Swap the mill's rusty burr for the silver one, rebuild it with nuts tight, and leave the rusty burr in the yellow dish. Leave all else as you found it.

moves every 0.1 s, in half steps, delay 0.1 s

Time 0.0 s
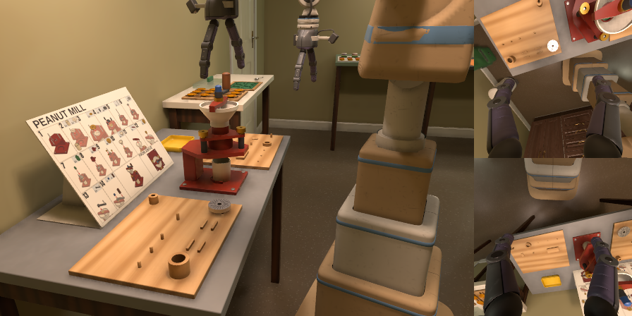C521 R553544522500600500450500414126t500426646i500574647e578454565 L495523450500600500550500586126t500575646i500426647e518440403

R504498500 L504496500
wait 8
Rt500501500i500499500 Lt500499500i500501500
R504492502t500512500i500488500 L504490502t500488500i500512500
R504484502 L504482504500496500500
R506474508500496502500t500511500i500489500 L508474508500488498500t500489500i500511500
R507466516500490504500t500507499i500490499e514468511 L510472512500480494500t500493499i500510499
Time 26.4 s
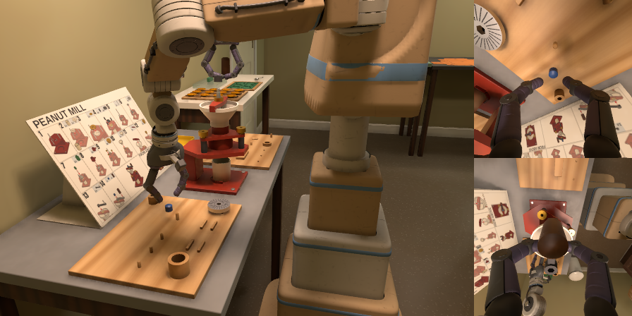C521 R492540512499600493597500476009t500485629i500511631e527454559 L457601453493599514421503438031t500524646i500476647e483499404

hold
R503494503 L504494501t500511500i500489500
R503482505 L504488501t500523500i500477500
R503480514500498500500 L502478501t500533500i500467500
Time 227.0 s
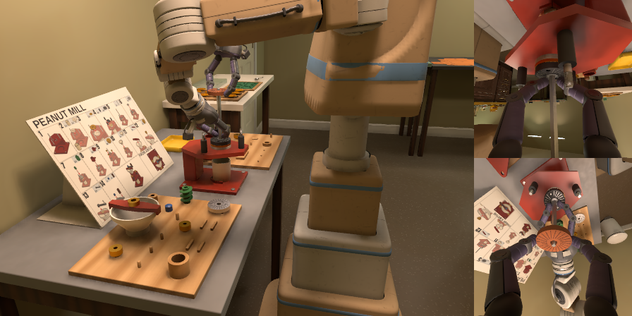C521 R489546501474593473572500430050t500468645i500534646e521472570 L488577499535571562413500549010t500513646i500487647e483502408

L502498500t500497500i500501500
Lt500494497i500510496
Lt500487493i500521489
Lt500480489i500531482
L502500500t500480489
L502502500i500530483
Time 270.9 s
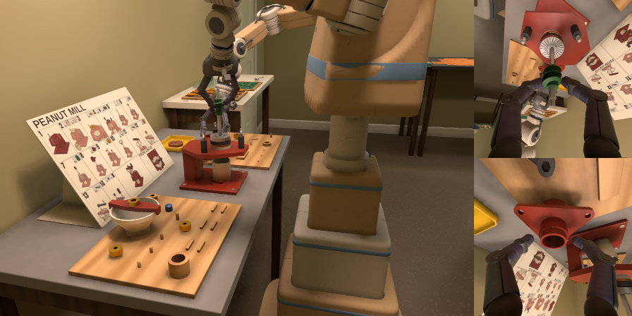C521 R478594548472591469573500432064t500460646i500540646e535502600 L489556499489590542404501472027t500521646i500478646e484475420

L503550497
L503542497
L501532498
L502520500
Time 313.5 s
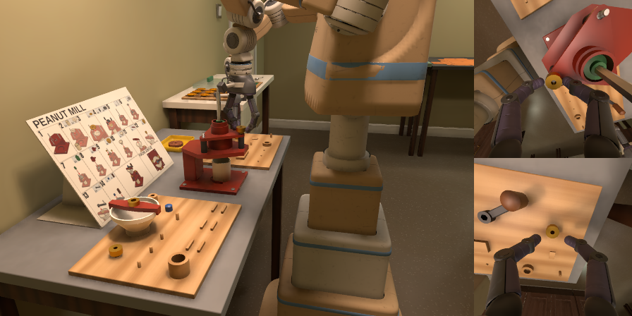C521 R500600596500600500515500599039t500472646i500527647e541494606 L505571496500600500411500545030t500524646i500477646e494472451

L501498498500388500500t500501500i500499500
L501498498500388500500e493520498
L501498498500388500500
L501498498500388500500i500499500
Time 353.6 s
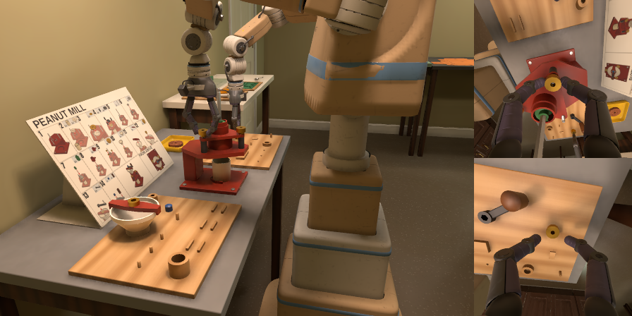C521 R500600596500600500515500599039t500472646i500527647e541494607 L478571489500600500420500560022t500520646i500481646e489474441

L503496497502614500500t500488495i500518493
L503498497502612500500t500486495i500520492e514476513
L505498497500612502500e512482514
L505496497500614502500
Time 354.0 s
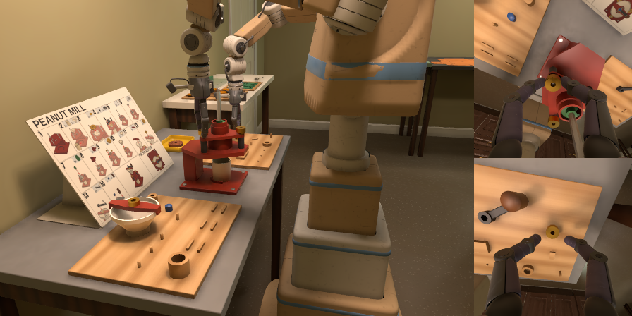C521 R500600596500600500515500599039t500472646i500527647e541494607 L477571489500600500491500600022t500520646i500482646e491469443

L505496497500612500500i500519492e500502502
L505498495500612500500e498508500
L505498495500614500500e499506502
L505496495500612500500e501502506
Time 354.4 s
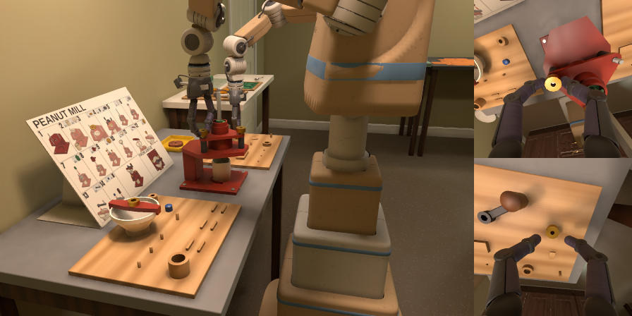C521 R500600596500600500515500599039t500472646i500527647e541494607 L478571489499600500567500574022t500520646i500482646e492469443

L504498493500614500500
L502498493500610500500
L502498493498604500500
L502498493498566500500
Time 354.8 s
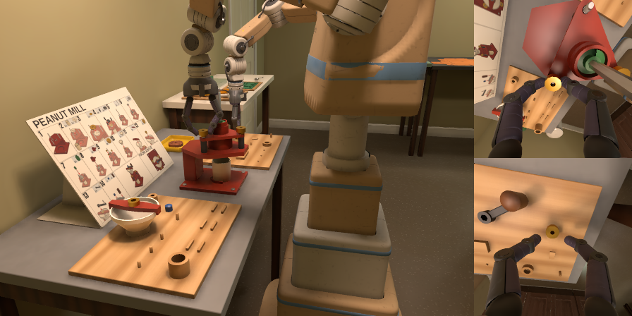C521 R500600596500600500515500599039t500472646i500527647e541494607 L478571489500600500600500502022t500520646i500481646e494466445

hold
hold
hold
L500496492500496500500t500493498i500510497
L500496492500492500500t500499500i500501500
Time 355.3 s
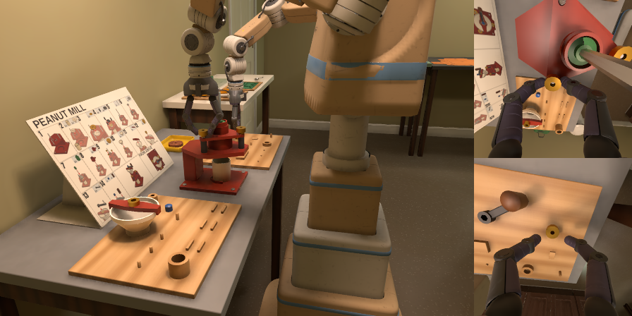C521 R500600596500600500515500599039t500472646i500527647e541494607 L478571489500600500600500490022t500519646i500481646e494465446

L501498494500472500500t500502500i500498500
L501498494500448500500t500504500i500496500
L501498494500420500500
L501498498500400500500
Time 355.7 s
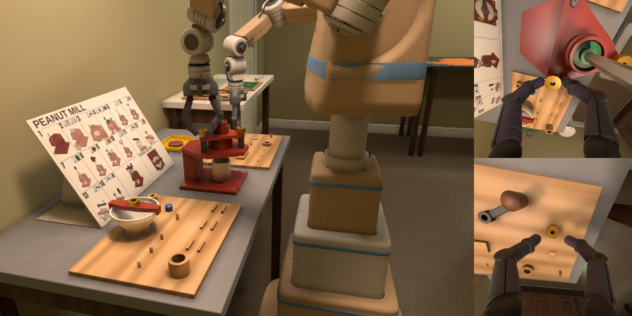C521 R500600596500600500515500599039t500472646i500527647e541494606 L478571489500600500599500517028t500523646i500478647e493467444

L501498498498390500500t500501500
L503498497498386500500t500501500i500499500
L502498500500388500500
L502498500500388500500t500502500
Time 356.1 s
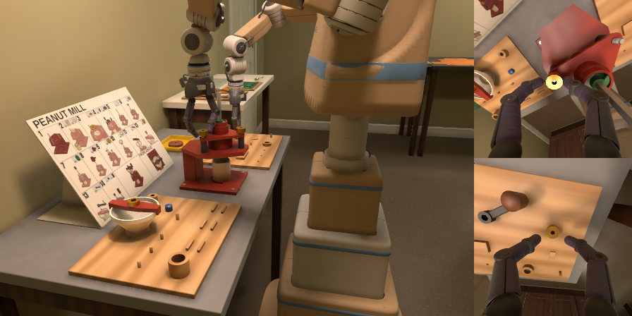C521 R500600596500600500515500599039t500472646i500527647e541494607 L478571488500600500556500583031t500524646i500476647e490472442

L501498498500386500500
L501498498500386500500
L501498498500390500500
L503498497500386500500
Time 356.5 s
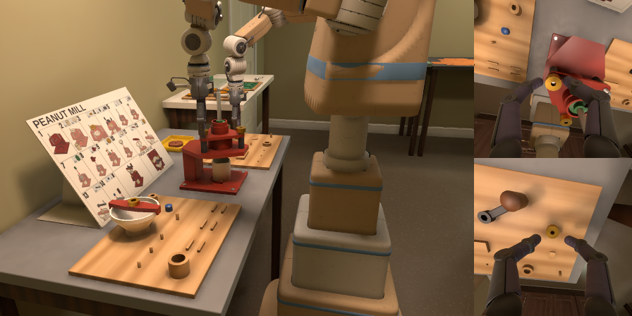C521 R500600596500600500515500599039t500472646i500527647e541494607 L478571489501600500476500597033t500525646i500476647e488478440

L503498497498388500500e499512504
L501498498498388500500
L503496497500388500500e500502502
L503498495500388500500e500500500
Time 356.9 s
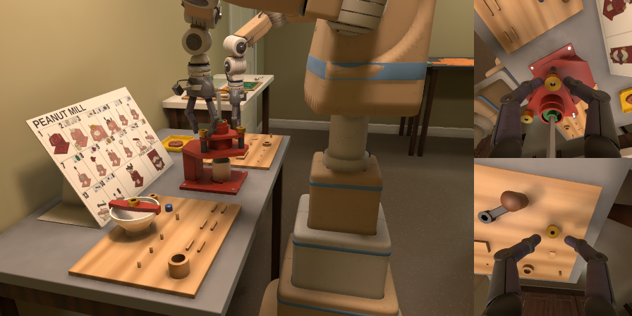C521 R500600596500600500515500599039t500472646i500527647e541494607 L478571489500600500412500547033t500525646i500476647e487480439

L501498496500386500500e500500502
L501498498500394500500e501502504
L501498498500436500500
L503496497500474500500
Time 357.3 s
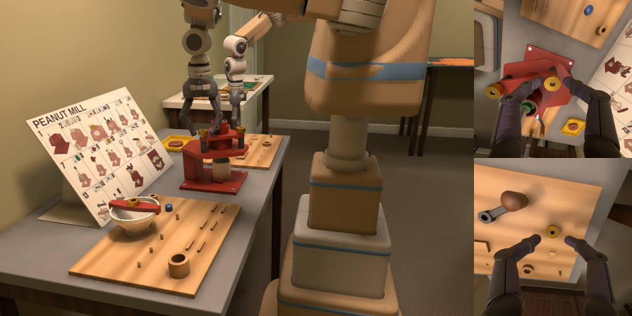C521 R500600596500600500515500599039t500472646i500527647e541494607 L478571488500600500404500473033t500525646i500476647e487480439

L503496497
L501498498
hold
Lt500495500i500506500
hold
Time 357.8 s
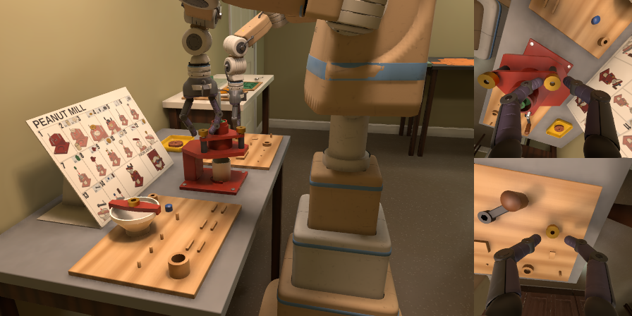C521 R500600596500600500515500599039t500472646i500527647e541494607 L478571489500600500405500468033t500525646i500476647e487480440

L501498498500502500500t500495500
Lt500495500i500501500
L501496498500506500500t500495500
L501496498500526500500t500499500i500503499
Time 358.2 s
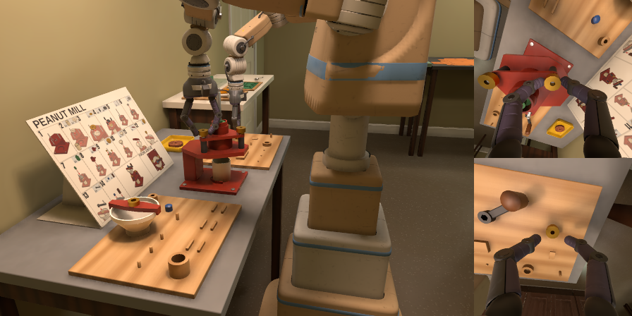C521 R500600596500600500515500599039t500472646i500527647e541494607 L478571489500600500405500469024t500519646i500479647e487480440

L503498497500550500500t500495498i500512496
L503498497500578500500t500490495i500520492
L503498497502600501500t500486494i500524490e508476508
L501496498502610501500i500522491
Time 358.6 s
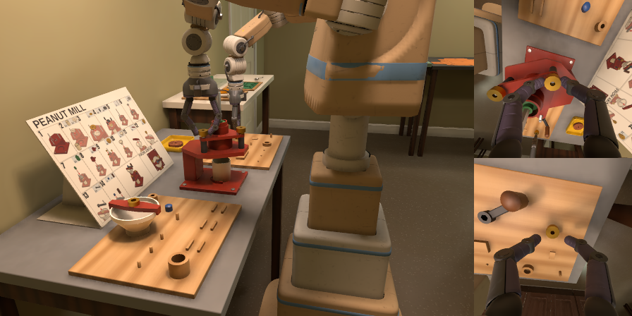C521 R500600596500600500515500599039t500472646i500527647e541494607 L478571489500600500401500513021t500519646i500481646e488477441

L501496496500612500500
L501496498500614500500
L501496498500614500500
L501496496500612500500
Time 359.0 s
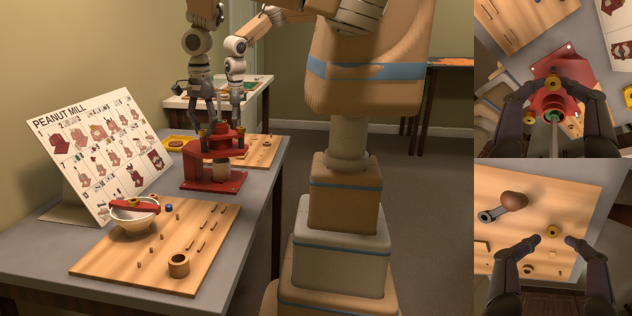C521 R500600596500600500515500599039t500472646i500527647e541494607 L478571489500600500443500582020t500519646i500482646e490472443

L503496495500614500500
L503496495502610501500e505492505
L501496496502610500500e500502500
L501496496500612500500e498506500
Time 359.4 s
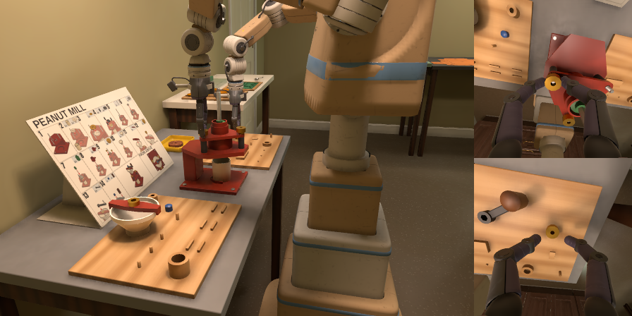C521 R500600596500600500515500599039t500472646i500527647e541494607 L478571489500600500522500598020t500519646i500482646e492469443

L503498497500614500500
L503498497500612500500e501502506
L503496495500614500500
L501496496500610500500
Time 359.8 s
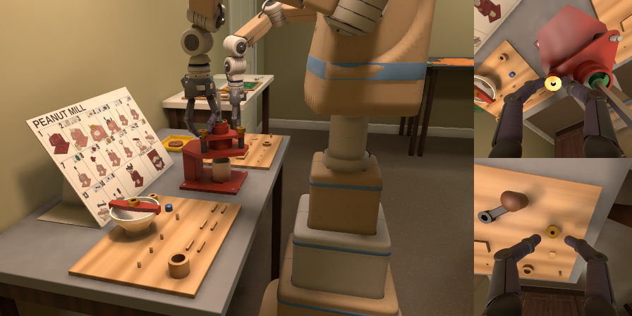C521 R500600596500600500515500599039t500472646i500527647e541494607 L478571489500600500587500549020t500519646i500482646e492468444

L501496496500606502500
L503496495500568502500
L501496496500524500500t500485494i500520492
L501496496
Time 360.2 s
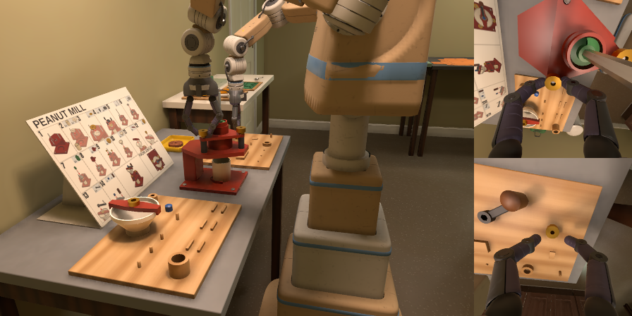C521 R500600596500600500515500599039t500472646i500527647e541494607 L478571489500600500600500491020t500519646i500482646e494466446

hold
Lt500489496i500515495
Lt500496499i500505499
L501496496500492500500t500501500i500499500
L501498496500472500500t500503500i500497500
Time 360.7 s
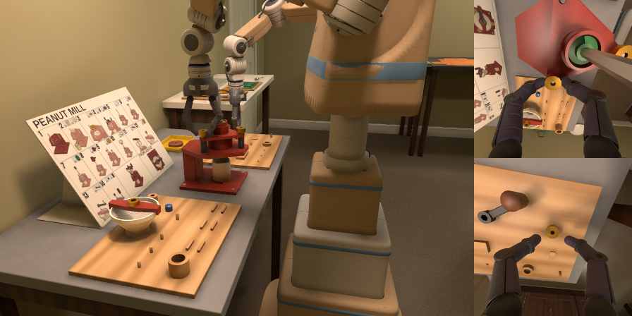C521 R500600596500600500515500599039t500472646i500527647e541494607 L478571489500600500600500492023t500520646i500481647e494466446

L501498496500448500500t500505500i500496500
L501498498500420500500
L504498499500400500500i500497500
L502498500500392500500
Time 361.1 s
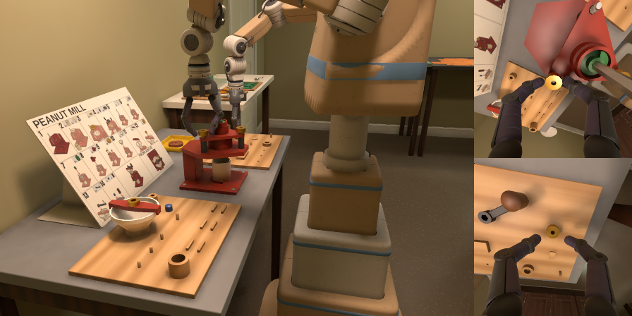C521 R500600596500600500515500599039t500472646i500527647e541494607 L478571489500600500590500544031t500525646i500477647e492469444

L501498498500386500500
L504498499500388502500
L504498499500388502500t500502500
L502498500500388500500
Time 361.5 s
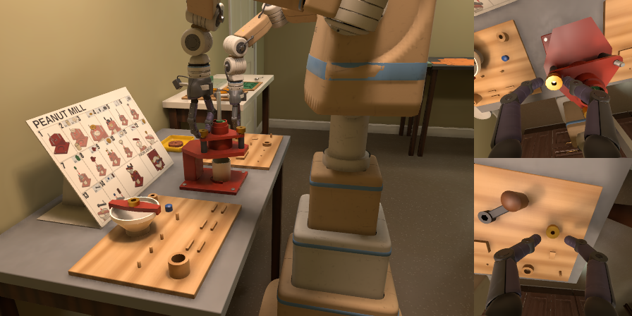C521 R500600596500600500515500599039t500472646i500527647e541494607 L478571489500600500526500597032t500525646i500476647e489474441

L501498498500390500500
L501498496500386500500i500499500
L501498498500390500500
L503498497500388500500e499514504
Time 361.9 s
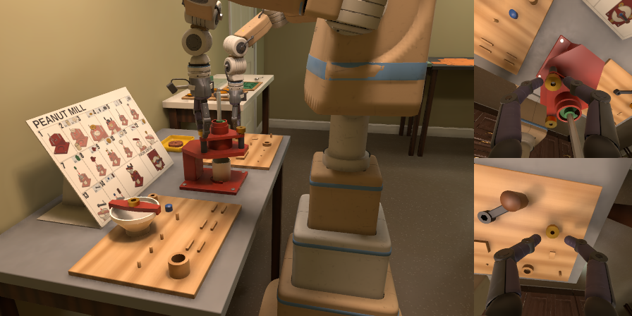C521 R500600596500600500515500599039t500472646i500527647e541494607 L478571489500600500447500585033t500525646i500476647e487480439

L503498497500388500500e501504504
L501496498500388500500e501502504
L501496498500386500500e501502504
L501498498500388500500e501502504
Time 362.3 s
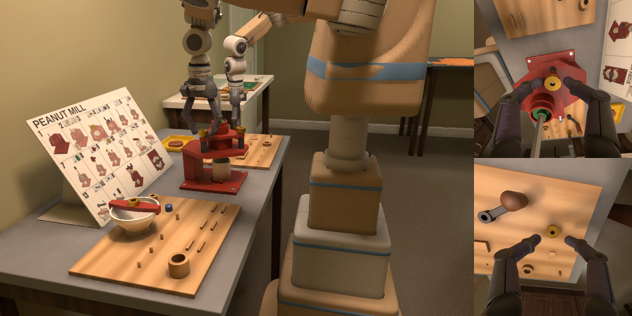C521 R500600596500600500515500599039t500472646i500527647e541494607 L478571489500600500401500517033t500525646i500475647e487480439

L503498497500398500500
L503498497500432500500
hold
hold
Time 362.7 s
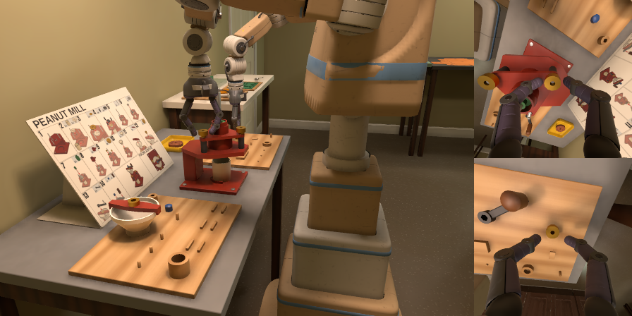C521 R500600596500600500515500599039t500472646i500527647e541494607 L478571489500600500405500468033t500525646i500475647e487482439

hold
Lt500495500i500506500
hold
L501496496500502500500
L501496496500508500500t500495500i500501499
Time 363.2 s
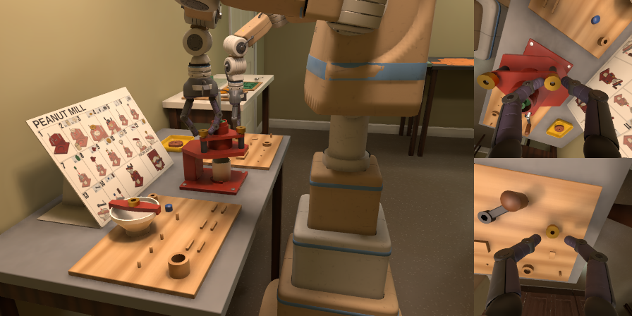C521 R500600596500600500515500599039t500472646i500527647e541494607 L478571489500600500405500469026t500521646i500479647e487481439

L501498496500526500500t500497499i500506498e503492505
L501498498500548500500t500494498i500513496
L504496499502578500500t500492496i500517494
L503496497502600500500t500492497
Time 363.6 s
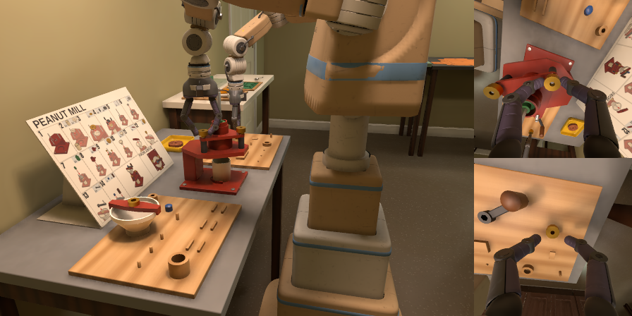C521 R500600596500600500515500599039t500472646i500527647e541494607 L478571489500600500400500504021t500519646i500481646e487479440

L501498496500608500500t500490496i500516494
L501498498500610500500t500488496i500518493e512474514
L501496498500614502500t500487495i500519492
L501496496500612502500
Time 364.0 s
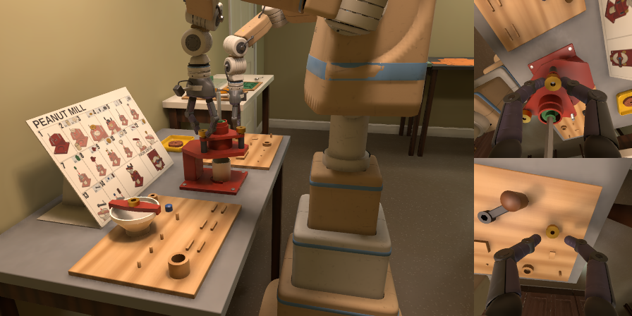C521 R500600596500600500515500599039t500472646i500527647e541494607 L478571489500600500434500575020t500519645i500482646e489474442

L501496496500614500500
L501496498500612500500
L503496495500612500500e508488508
L503496495500610500500e503496503
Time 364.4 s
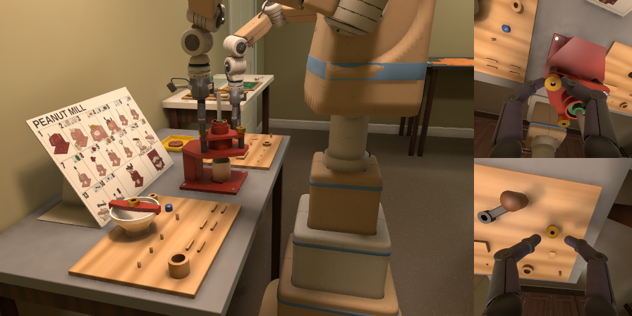C521 R500600596500600500515500599039t500472646i500527647e541494607 L478571489500600500512500599020t500519645i500482646e491470443

L501496496500614500500e501500504
L501498496500614500500e500502502
L503498495500612500500e500504502
L503496495500610500500
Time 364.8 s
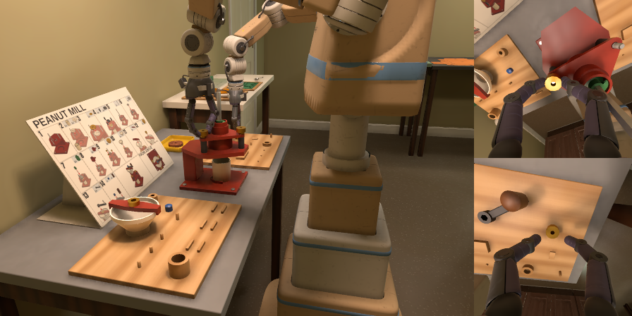C521 R500600596500600500515500599039t500472646i500527647e541494607 L478571489500600500581500559020t500519645i500482646e492469444

L501496496500614500500e506492509
L503496495500606500500
L503498495500566500500
hold
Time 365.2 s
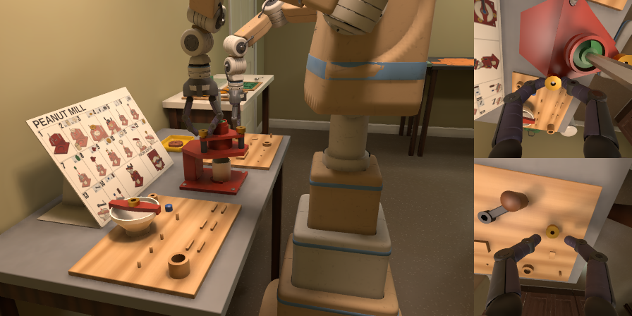C521 R500600596500600500515500599039t500472646i500527647e541494607 L478571489500600500600500492020t500519645i500482646e493467445

L501496496
hold
Lt500490496i500514495
Lt500497499i500505499
L503496495500492500500t500501500i500499500
L503496495500472500500t500503500i500497500
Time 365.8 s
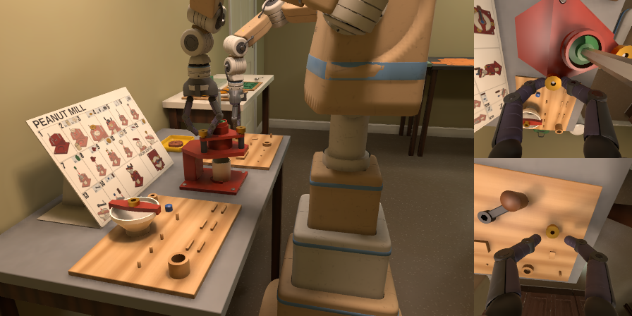C521 R500600596500600500515500599039t500472646i500527647e541494606 L478571489500600500600500491022t500520646i500482646e493467445

L501498496500448500500t500504500i500496500
L501498498500422500500t500503500
L502498500500400502500
L501498498500390502500i500498500
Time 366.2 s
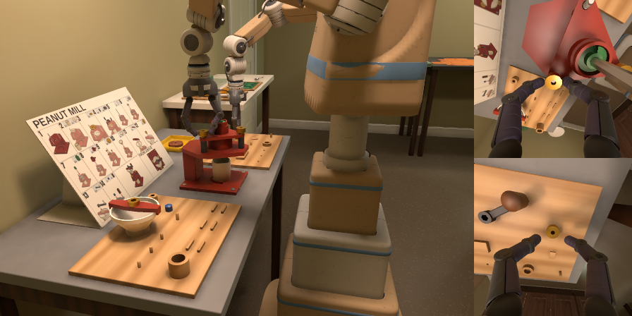C521 R500600596500600500515500599039t500472646i500527647e541494606 L478571489500600500594500535029t500524646i500478647e491470443

L503498497500388500500
L504498499500388500500t500502501
L502500500500388500500
L501498498500386500500
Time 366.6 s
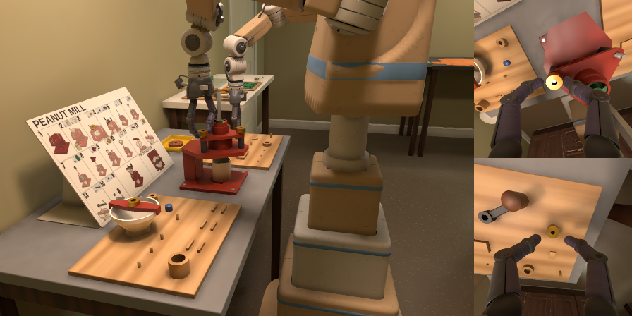C521 R500600596500600500515500599039t500472646i500527647e541494607 L478571489500600500538500593031t500524646i500476647e489475441

L501498496500386500500
L503498497500386500500
L503498497500388500500i500499500e499516504
L501498498500388500500e501504506
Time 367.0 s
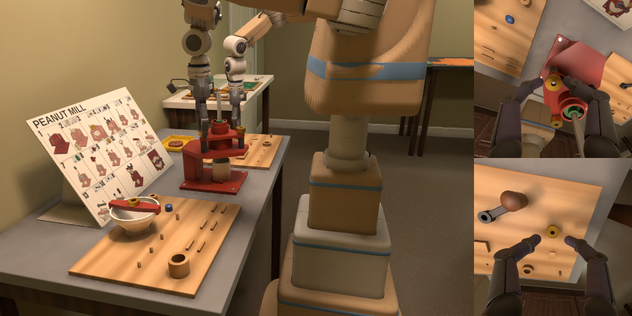C521 R500600596500600500515500599039t500472646i500527647e541494607 L478571489500600500456500590032t500525646i500476647e487480439

L501496498500388500500e501502504
L503496497500388500500e501504504
L503498497500390500500e501506506
L501498498500390500500e501504506
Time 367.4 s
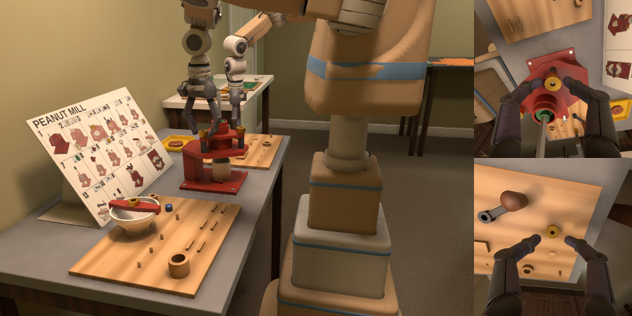C521 R500600596500600500515500599039t500472646i500527647e541494607 L478571489500600500404500528033t500525646i500475647e487480439

L501498498500396500500e501500504
L501498498500436500500
L501496498500476500500
hold
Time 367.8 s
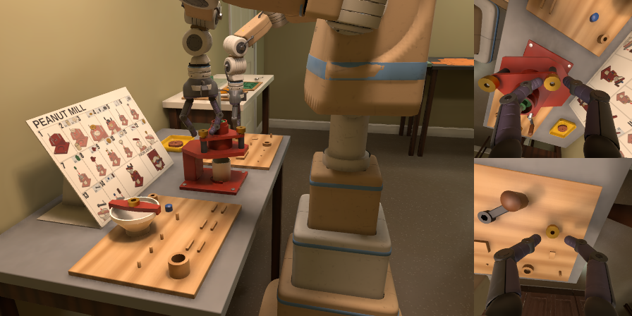C521 R500600596500600500515500599039t500472646i500527647e541494607 L478571489500600500405500469033t500525646i500475647e487480440

hold
L503498497500502500500t500494500i500505500
hold
L503498497500502500500t500494500i500505500
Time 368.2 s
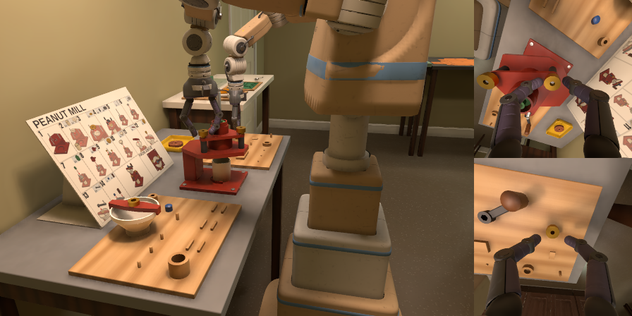C521 R500600596500600500515500599039t500472646i500527647e541494607 L478571489500600500405500468026t500521646i500478647e487480440

L501498496500508500500t500499500i500502500
L501498498500526500500t500494498i500508498
L501498498502548500500t500489495i500516494e505484505
L503498497502576500500t500485494i500522491
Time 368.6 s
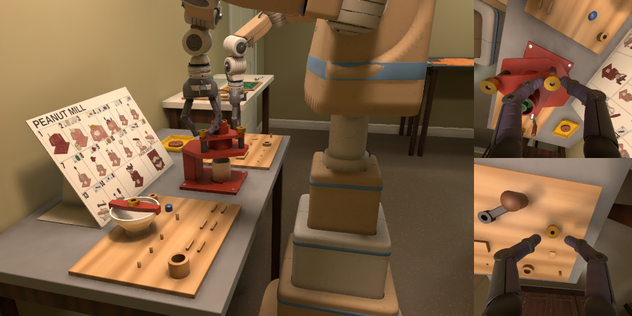C521 R500600596500600500515500599039t500472646i500527647e541494607 L478571489500600500401500487023t500519646i500480647e487479440

L503496497500600500500
L503496497500612500500t500486495
L503496497500612500500
L503496497500614500500
